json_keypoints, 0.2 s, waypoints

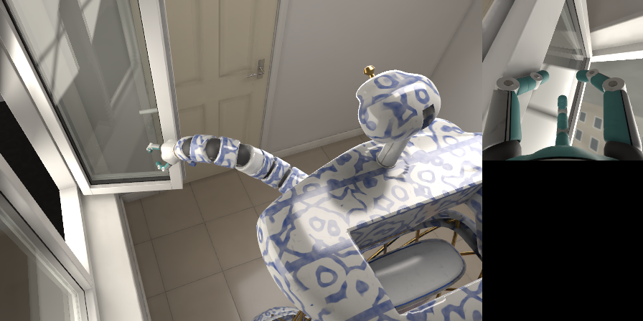R 674 423 1376, 60 43 -67, -50 86 11, 50, tips 0 -33 146, 29 17 147, -29 16 147. Camera -255 507 2490, 56 -26 -79, -37 -93 5
{"arm": {"points": [602.1, 370.8, 1456.0, 691.8, 392.8, 1371.8, 656.8, 452.9, 1379.3], "thumb": [0.0, -32.8, 145.8], "index": [28.5, 16.6, 146.8], "middle": [-28.8, 16.5, 146.6]}}

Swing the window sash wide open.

{"arm": {"points": [617.5, 361.5, 1455.9, 707.0, 385.2, 1371.8, 670.9, 445.3, 1379.9], "thumb": [0.0, -33.8, 145.9], "index": [27.8, 15.9, 146.8], "middle": [-28.8, 16.5, 146.7]}}
